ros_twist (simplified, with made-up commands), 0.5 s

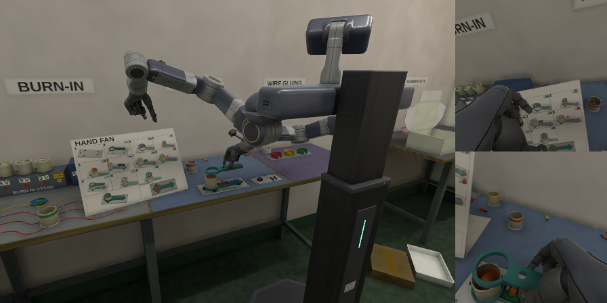R 398 198 102, 4 41 -91, 100 -5 2, 17, tips 15 24 124, 16 68 126, 6 45 62, -10 42 56, -22 42 51. L 396 523 358, 15 -34 -93, -91 -41 0, 37, tips 15 -11 124, 15 -82 126, 7 -44 74, -10 -40 66, -21 -39 60. Base. Camera -554 615 533, 86 -39 -32, -40 -91 1

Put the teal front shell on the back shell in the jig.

right_twist: {linear: {x: -0.012, y: 0.017, z: -0.014}, angular: {x: 0.02, y: 0.02, z: 0.09}}
right_gripper: {position: 0.002}
right_thumb: {thumb_x: 0.002, thumb_y: -0.001, thumb_z: 0.000}
right_index: {index_x: 0.000, index_y: 0.000, index_z: 0.000}
right_middle: {middle_x: 0.000, middle_y: 0.000, middle_z: 0.000}
right_ring: {ring_x: 0.001, ring_y: 0.003, ring_z: -0.001}
right_little: {little_x: 0.000, little_y: 0.000, little_z: 0.000}
left_twist: {linear: {x: 0.000, y: 0.000, z: 0.000}, angular: {x: 0.00, y: 0.00, z: 0.00}}
left_gripper: {position: 0.037}
left_thumb: {thumb_x: 0.000, thumb_y: 0.000, thumb_z: 0.000}
left_index: {index_x: 0.000, index_y: 0.000, index_z: 0.000}
left_middle: {middle_x: 0.000, middle_y: 0.000, middle_z: 0.000}
left_ring: {ring_x: 0.000, ring_y: 0.000, ring_z: 0.000}
left_little: {little_x: 0.000, little_y: 0.000, little_z: 0.000}
cmd_vel: {linear: {x: 0.000, y: 0.000}, angular: {z: 0.000}}
